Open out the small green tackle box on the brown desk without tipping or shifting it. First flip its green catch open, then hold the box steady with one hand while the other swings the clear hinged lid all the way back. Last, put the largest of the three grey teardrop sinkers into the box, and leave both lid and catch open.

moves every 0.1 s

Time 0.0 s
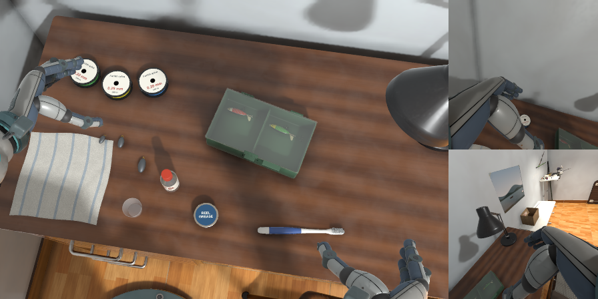C572 R545642266486568572599517503093t515490622i521603619m504605623r487605619l472601598e555665173 L441667334571564529535504406093t515510622i521397619m504395623r487394619l472398598e346615251

hold
Lt507496501i500497499m500499500
Lt534477501i501491496m500490498r500496499
Lt556447489i503477487m500481494r498486493l497496497
Lt552421469i505470479m500465482r497476485l494491493
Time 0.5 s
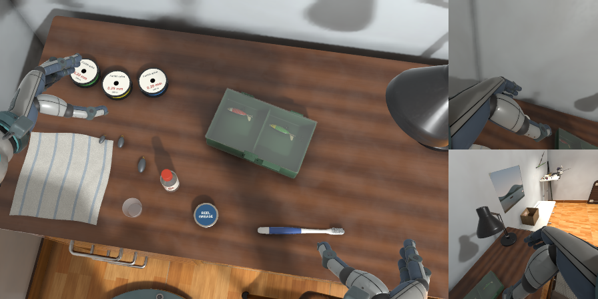C572 R545642266486568572599517503093t515490622i521603619m504605623r487605619l472601598e555665173 L441667334571564529535504406089t548490623i522387615m504386621r487390618l471398598e346615251

Lt517412455i504473478m501469481r496470477l491485487
Lt486432460r497478480l491485485
Lt478464479i501497497m500491492r498493493l495494493
Lt487489495i499505505r499498498l498498498
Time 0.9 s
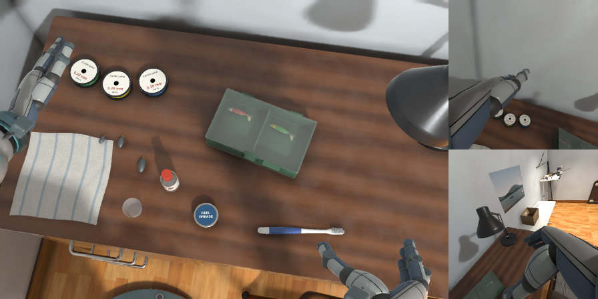C572 R545642266486568572599517503093t515490622i521603619m504605623r487605619l472601598e555665173 L441667334571564529535504406028t563401576i526361594m505355602r483361596l461382584e346615251

Lt495506505i493527521m499517513r500506506l500502502
Lt492521511i491556527m499566521r502545521l501515511
Lt482534511i493575519m501596500r506589508l509556516
Lt471543501i498560506m503588472r508595477l516577496
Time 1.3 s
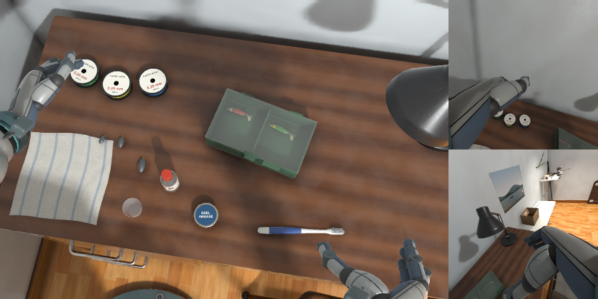C572 R545642266486568572599517503093t515490622i521603619m504605623r487605619l472601598e555665173 L441667334571564529535504406000t550417587i517413623m504414623r485405618l464401597e346615251

Lt472537494i500533498l516566478
Lm501517479l514533474
Lt491511498m501504491r501505490
Lt497502498r500503493l502503493
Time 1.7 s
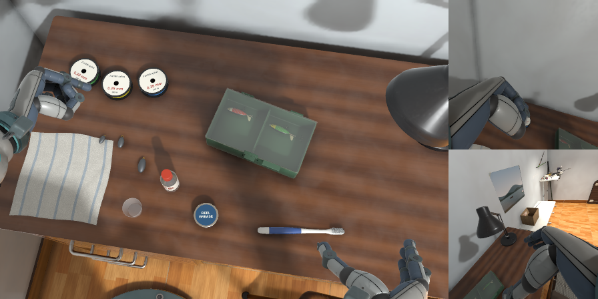C572 R545642266486568572599517503093t515490622i521603619m504605623r487605619l472601598e555665173 L441667334571564529535504406000t523453582i517445621m506463589r491467583l480466577e346615251

Rt507504501i500503499m500501500 Lt498502498i501505498m500501498l501502495
Rt534523501i501509496m500510498r500504498 Ll501501495
Rt556553489i503523487m500522492r498514493l497504497 Ll501501498
Rt552579469i505530479m500531485r497523486l494509493 Li500503499l500500499
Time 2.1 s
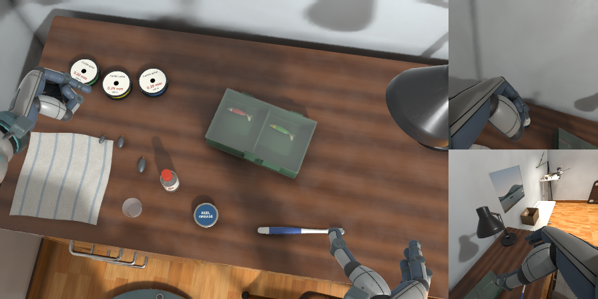C572 R545642266486568572599517503089t547510623i522613615m504615621r487610617l471602598e555665173 L441667334571564529535504406000t522455580i518450619m506464587r491469578l480468571e346615251

Rt517588454i504527478m501530481r496529478l491515487
Rt487568460i503515485m501520485r497521483l491515485
Rt479537478i501503497m500511491l495506493 Li500501500
Rt486512495i499495506m500504497r499505494l498502498
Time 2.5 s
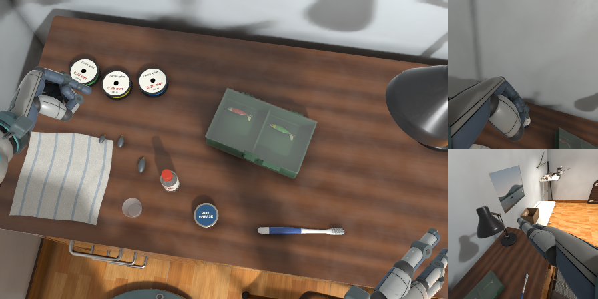C572 R545642266486568572599517503027t564600575i527639594m505645602r483638597l461618584e555665173 L441667334571564529535504406000t522455580i518452618m506464587r491469578l480468571e346615251

Rt494494506i493474521m499482514r499496504l500498502 Li500499500
Rt492479512i491444527m499434521r501456522l501485511 Li500499500
Rt483465511i493426519m501404500r506410510l509444516 Li500498501
Rt471456501i497440506m503413472r508404479l516423496 Li500501500
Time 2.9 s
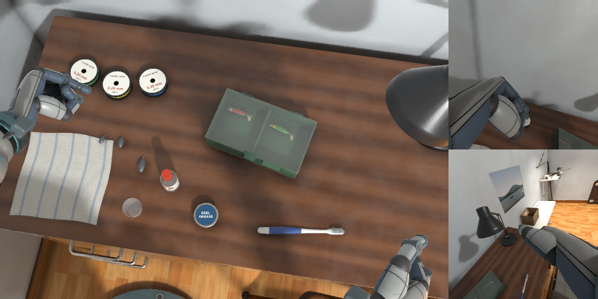C572 R545642266486568572599517503000t554590585i518601620m504606623r483616612l462609592e555665173 L441667334571564529535504406000t522455580i518451619m506464587r491469578l480468571e346615251

Rt473463495i500468498m499450466l516434478 Li500501500
Rt481476494m499483481r503476474l514467474 Li499500500
Rt491490497i500498499m501495492 Li500499500
Rt497497498m501498495r501496492l502497493
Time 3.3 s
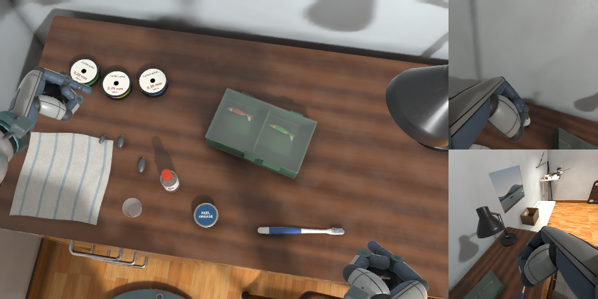C572 R545642266486568572599517503000t524548582i518555621m506539591r491534585l480534577e555665173 L441667334571564529535504406000t522455580i518451619m506464587r491469578l480468571e346615251

R498505506500498499500t497497498i500496499l501498495 L507504499502501501500e502503507
R496514515500494497500i501494499l501499495 L518511496504504504500i500501500e505508518
R494524525500490494500i501494498r500500498 L528519495507506506500i500502500e513509527
R493530533501487493500i500498499 L536524494509507507500i500501500e526503528
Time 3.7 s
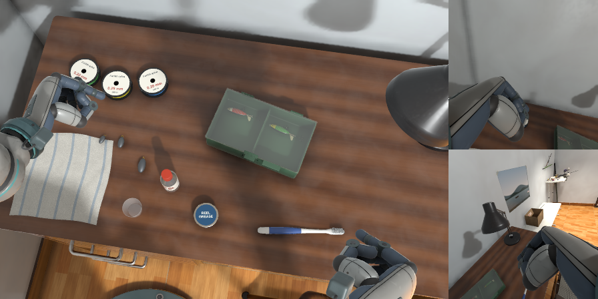C572 R543648272484569571599512511000t522545580i518549619m506536586r491531578l480532571e555666173 L447671333569566530530512405000t522455580i518451619m506464587r491469578l480468571e348617258

R491534537501485492500 L542526492510508508500i500499500e538498526
R490535537502484492500i500499500 L544527492511508509500e546497524
R490535538502484492500 L544528491511508509500e549499522
R490535538501484492500i500499500 L543528491511509509500
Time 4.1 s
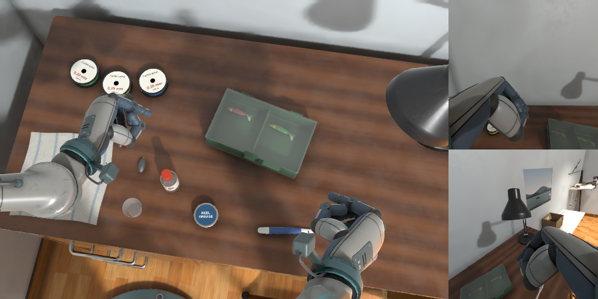C572 R539663288477570567594499533000t522545580i518548619m506536586r491532578l480532571e555667174 L466683329563570533516530406000t522455580i518450619m506464587r491469578l480468571e368617269

R490536539501484492500i500501500 L544528491511509509500
R490536539502484491500i500502501 L544528491511509509500
R490535538502485491500i500501500 L544528491511509509500
R489535539502484492500 L544528491511509509500
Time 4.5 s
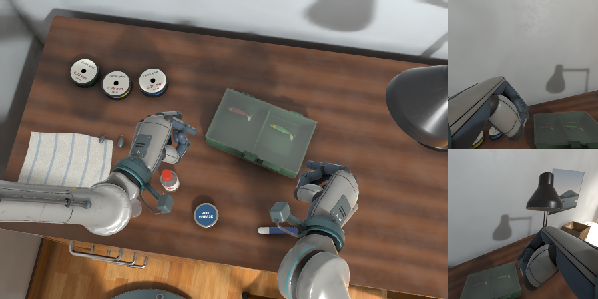C572 R535678305471573562583487554000t522545580i518550619m506536586r491532578l480532571e556662181 L486696325558573536497546411000t522455580i518450619m506464587r491469578l480468571e391620274

R490536540501484492500 L543529492511508509500
R490536539501484491500i500499500 L543529492511508509500
R490536539502484491500i500498500 L540530493510508508500
R490535539502484491500i500499500 L534532496508506506500
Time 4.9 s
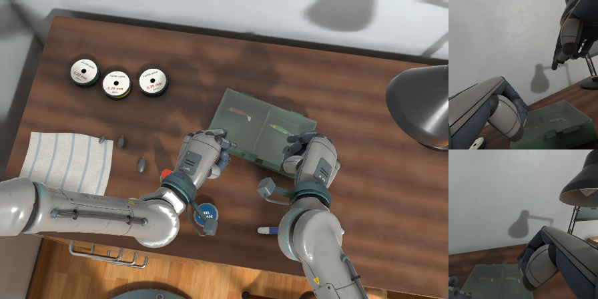C572 R530694322467576555566476572000t522545580i518549619m506536586r491532578l480532571e556656195 L504709322552575541480558421000t522455580i518450619m506464587r491469578l480468571e413628274

R489535539501485491500i500501500 L523530500505504504500
R489536539501485492500 L512525504e512525508
R489536536501487493500 L504516504e501519510
R490536531501489493500 L501507502
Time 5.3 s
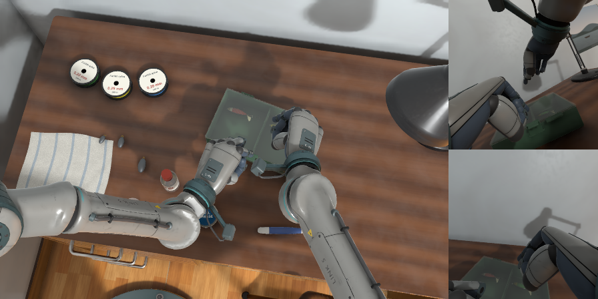C572 R526709339465580548545469584000t522545580i518550619m506536586r491532578l480532571e552655214 L511720323551575543475561424000t522455580i518450619m506464587r491469578l480468571e421639276

R492532521501493496500
R495527512
R497518505
R499507502501500499500
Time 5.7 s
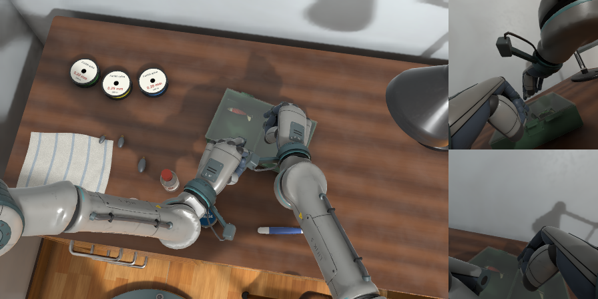C572 R523720345465581547539467586000t522545580i518550619m506536586r491532578l480532571e549662222 L512720323551575543475561424000t522455580i518450619m506464587r491469578l480468571e421639276

hold
hold
R500501501 L500501501
R501508503 L500504504
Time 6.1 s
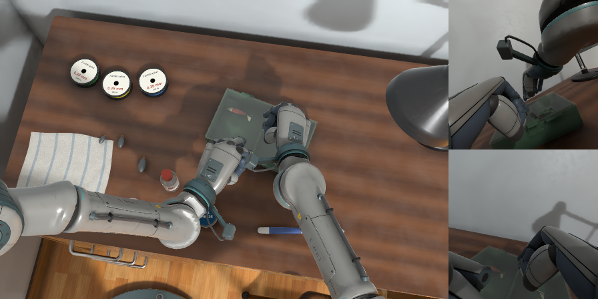C572 R523721345465581547538466586000t522545580i518550619m506536586r491532578l480532571e549663222 L511720323551574543475561424000t522455580i518450619m506464587r491469578l480468571e421639276

R502514505 L500508506
R502516505 L501510506
R501514503 L501510504
R501512501 L500510503
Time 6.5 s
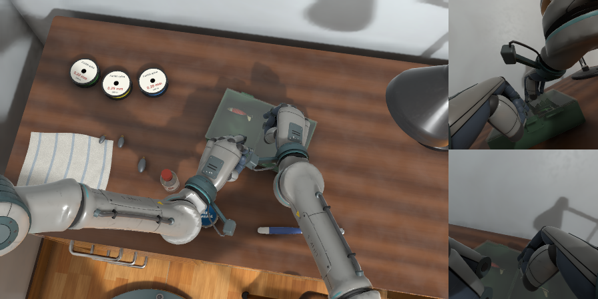C572 R524727347465581547538466586000t522545580i518549619m506536586r491532578l480532571e549668224 L512724325551575543475560424000t522455580i518450619m506464587r491469578l480468571e421643277

R501513500 L500510502
R500517500 L501511501e501511504
R500521500 L501513501e498512506
R500522500 L500515502e497515507
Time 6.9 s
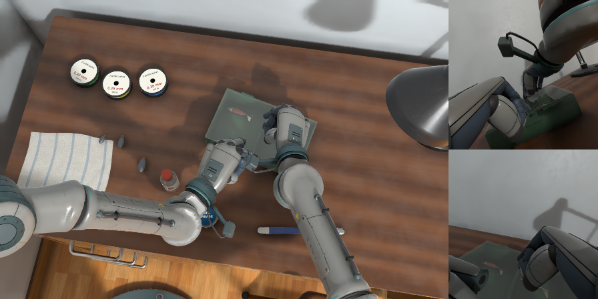C572 R524727347465580549538464585000t522545580i518549619m506536586r491532578l480532571e549670224 L512728325551574543475561425000t522455580i518450619m506464587r491469578l480468571e422647279

Ri499501500 L500516502e499514505
L501516502
Li500503499
L501515504
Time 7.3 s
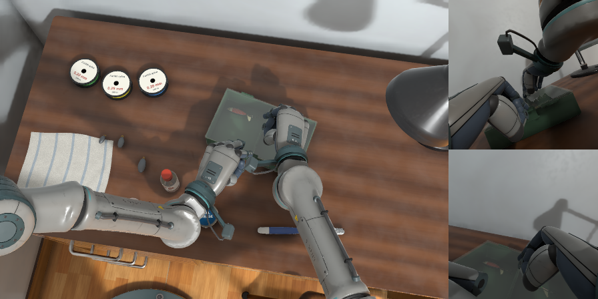C572 R524727347466580550538463585000t522545580i518551620m506536586r491532578l480532571e549671224 L511729324552573544476562425000t522455580i517446620m506464587r491469578l480468571e421649280

Ri500498499
L501515504
L500517502i501506498
Ri500495498 L499520499
Ri500496499 L498521497i501509497
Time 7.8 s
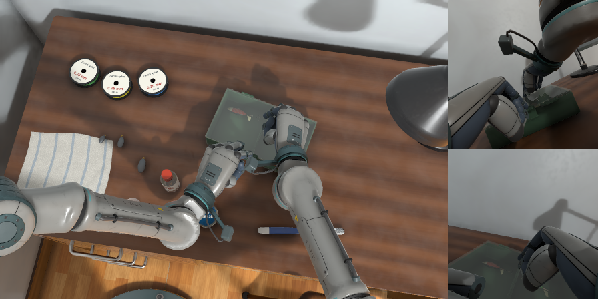C572 R524727347466580550538463585000t522545580i517551620m506536586r491532578l480532571e549671224 L511729323553573544477563426000t522455580i517442622m506464587r491469578l480468571e421650280

L498520497i501513496
Ri500495498 L498519497i502517495
Ri500497499 L498519497i503520494
Ri500497499 L497520496i503522493
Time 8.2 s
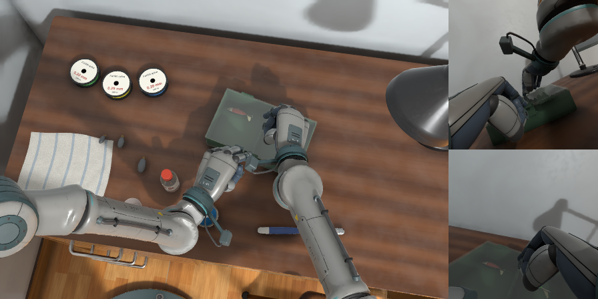C572 R524727347466580550538463585000t522545580i518550619m506536586r491532578l480532571e549671224 L510730322553572545477563426000t522455580i516436623m506464587r491469578l480468571e422649279

Ri500496499 L497522495i503525492
Ri500497499 L498524497i504528491e500511503
L498526498i506532490e497515506
Ri500496499 L496525496i506534489e496513506
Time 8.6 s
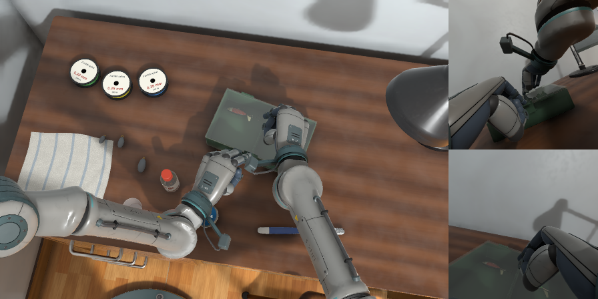C572 R524727347466580550538463585000t522545580i518551620m506536586r491532578l480532571e549671224 L510731320553571546477564427000t522455580i517431623m506464587r491469578l480468571e421651280

L496522493i505537488e497508504
L496515494i507538487e496502503
Ri501494498 L500505500i505524490
L501483501i500501500
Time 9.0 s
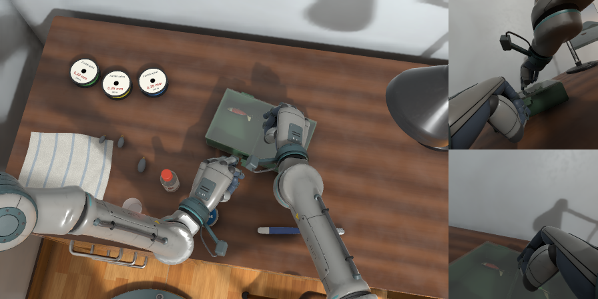C572 R524727348465580550538464585000t522545580i518547618m506536586r491532578l480532571e549671224 L508733317551574544475561425000t522456580i520461615m506464587r491469578l480468571e420650281

L499480498i499496502
Ri500498499 L501489500i499494503
Ri500498499 L502499503i499494502
Li499497501
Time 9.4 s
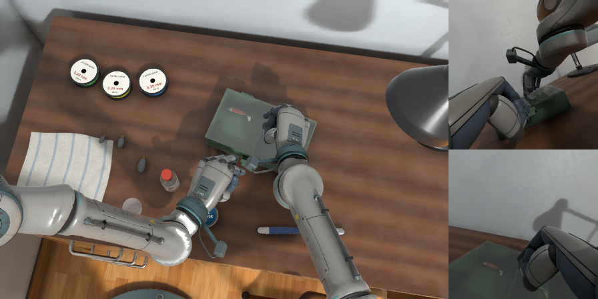C572 R524727347465580550538464585000t522545580i518549619m506536586r491532578l480532571e549671224 L508727316551574543475561425000t522456580i518453618m506464587r491469578l480468571e418646281

Ri500496499 Li499497501
Ri500497499
Ri500496499
Ri500498499 L502503504
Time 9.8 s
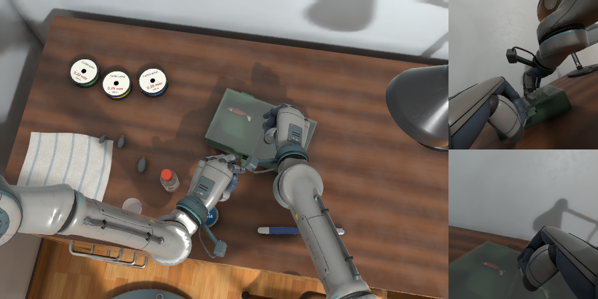C572 R524727347465580550538464585000t522545580i518549619m506536586r491532578l480532571e549671224 L507727316551574543475561425000t522455580i518451619m506464587r491469578l480468571e418646281

L502504505
Ri500499499 L502505505
L502505504
hold
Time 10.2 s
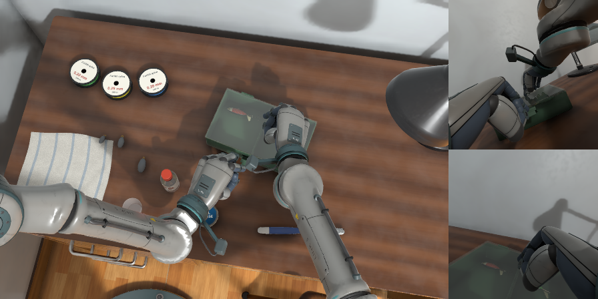C572 R524727347465580550538464585000t522545580i518549619m506536586r491532578l480532571e549671224 L508727317551574543475561425000t522455580i518450619m506464587r491469578l480468571e418646281

hold
Ri499499500 L505501511
L508500519
L508503519
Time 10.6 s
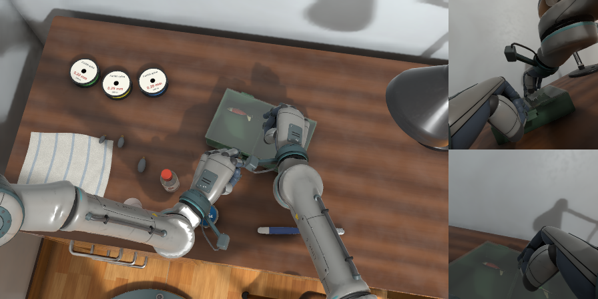C572 R524727347465580550538464585000t522545580i518549619m506536586r491532578l480532571e549671224 L509727320551574543475561425000t522455580i518450619m506464587r491469578l480468571e418647281

Ri499500500 L507508515
L504511508
L501512502
L500510499
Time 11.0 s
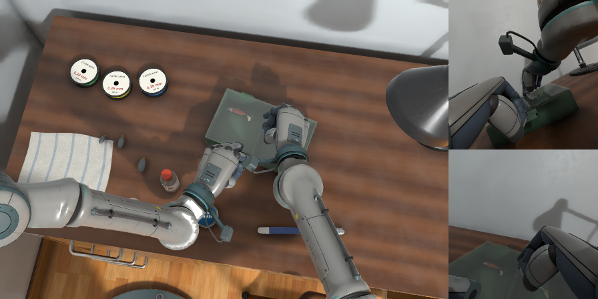C572 R524727347465580550538464585000t522545580i518549619m506536586r491532578l480532571e549671224 L510730323551574543475561425000t522455580i518450619m506464587r491469578l480468571e418650282

L500510498
L500510498
L500510499
L500510501
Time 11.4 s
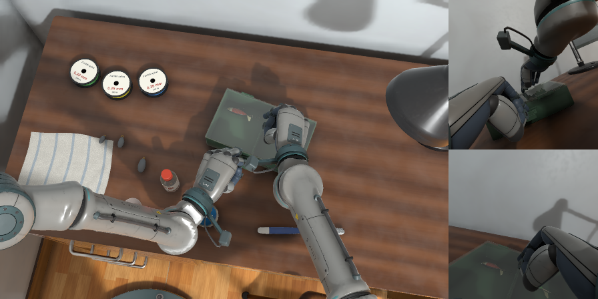C572 R524727347465580550538464585000t522545580i518549619m506536586r491532578l480532571e549671224 L510733321551574543475561425000t522455580i518450619m506464587r491469578l480468571e419652282

Ri499500500 L501509502
hold
hold
L501499502i501504499
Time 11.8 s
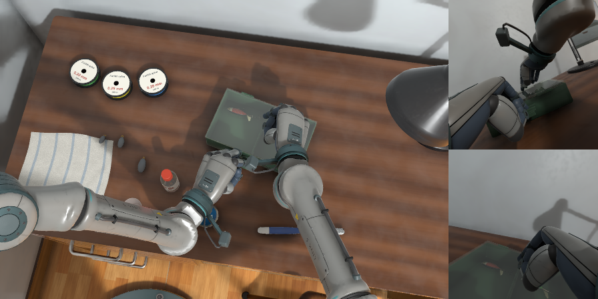C572 R524727347465580550538464585000t522545580i518549619m506536586r491532578l480532571e549671224 L510734321551574543475561425000t522455580i517448620m506464587r491469578l480468571e420653282

L501492502
L501487500i501505498
Ri499501500 L500486499i500502499
L500492500i500499500
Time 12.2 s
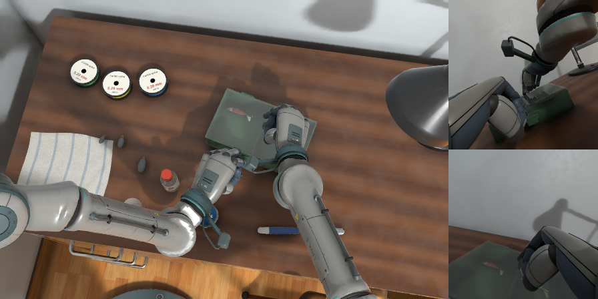C572 R524727347465580550538464585000t522545580i518549619m506536586r491532578l480532571e549671224 L509728320551574543475561425000t522455580i518452618m506464587r491469578l480468571e418648281

Li500499500
Li500501500
hold
L501502505i500501500
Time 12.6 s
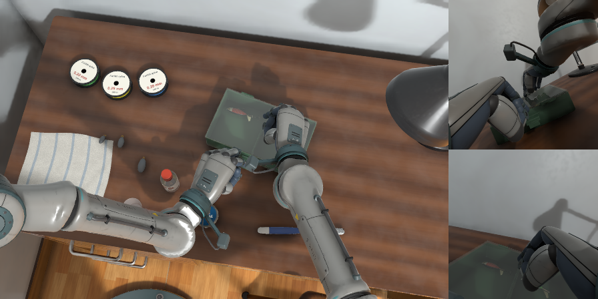C572 R524727347465580550538464585000t522545580i518550619m506536586r491532578l480532571e549671224 L509727319551574543475561425000t522455580i518452619m506464587r491469578l480468571e418647281

R501518500 L495495510498501497500i500498501
R500513500 L488487516495502494500
R500505501 L481480521493503493500e460490513
R500497501 L477475525492504491500
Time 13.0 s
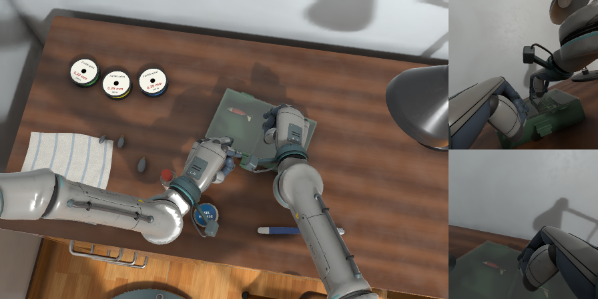C572 R524727347465580548538465586000t522545580i518550619m506536586r491532578l480532571e549669224 L504721325557573538478558422000t522455580i518450619m506464587r491469578l480468571e408644284

R500490501 L475477525491504489500
R500485499500501501500 L476483523491505487500
R499490492500505504500i500499500e506503489 L479496519490505486500
R499498487501510506500e509515483 L482508517490505487500e477516507
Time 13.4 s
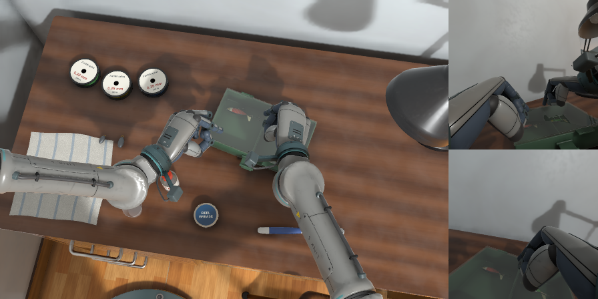C572 R523722346465580549542467584000t522545580i518550619m506536586r491532578l480532571e550666222 L494714334572565523482550416000t522455580i518450619m506464587r491469578l480468571e387647289

R500502484502514508500 L485514515490505487500e468536508
R500502481502516509500 L486516515490505486500
R497501481502516509500 L482518516490504486500
R497500481502515509500 L484517515490504486500
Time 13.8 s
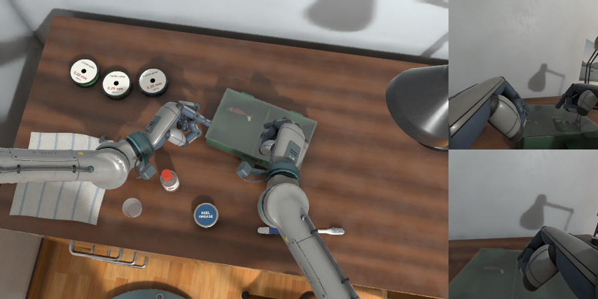C572 R523723338467574559564471571000t522545580i518550619m506536586r491532578l480532571e553672214 L488720341585552509485541410000t522455580i518450619m506464587r491469578l480468571e374663292

R499502481502515509500 L487519513491504487500
R499502483502515509500 L489522511492504489500
R498502485502515509500 L492524507494503493500
R498501487502516509500 L496522503
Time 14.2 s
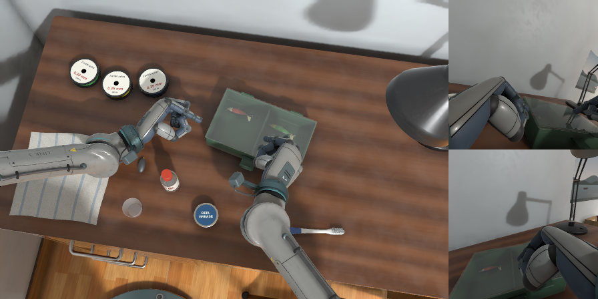C572 R523723331472567568582480554000t522545580i518550619m506536586r491532578l480532571e554674211 L483729345592539498485532406000t522455580i518450619m506464587r491469578l480468571e369678290

R499501489502516509500 L499512500
R499502490502515509500 L500504500500500499500
R498502491502515509500
R498501492501516509500e497504508
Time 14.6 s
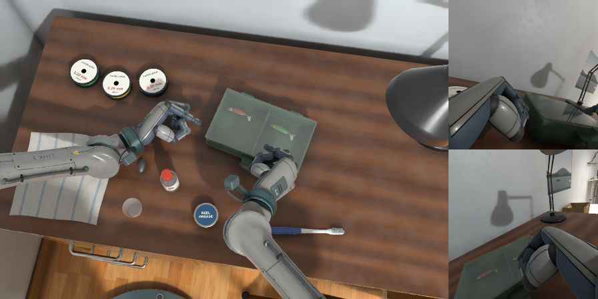C572 R522723326480561576594491532000t522545580i518550619m506536586r491532578l480532571e553675212 L483732345593537498485532406000t522455580i518450619m506464587r491469578l480468571e370680290

R498501493501516509500e497505508
R498501492502516509500
R498501492502516509500
R498501492502516509500
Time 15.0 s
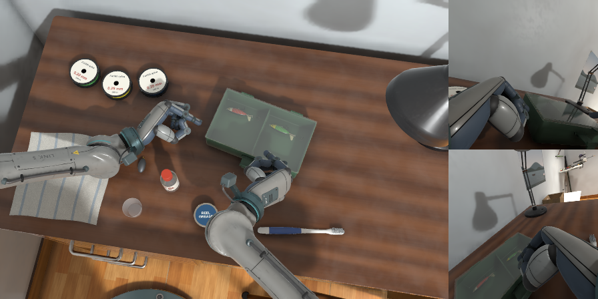C572 R522723323491557582600504508000t522545580i518550619m506536586r491532578l480532571e552677216 L483732345593537498485532406000t522455580i518450619m506464587r491469578l480468571e370680290

R499501493502515508500
R499500493502515508500
R498500493501515509500
R498501492501516509500
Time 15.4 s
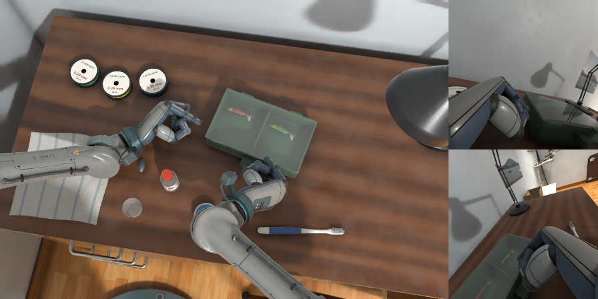C572 R522723320501554584598516489000t522545580i518550619m506536586r491532578l480532571e550677221 L483732345593537498485532406000t522455580i518450619m506464587r491469578l480468571e370680290

R499501493502516509500
R499501493502516509500
R498501493502515509500
R498501492502515509500
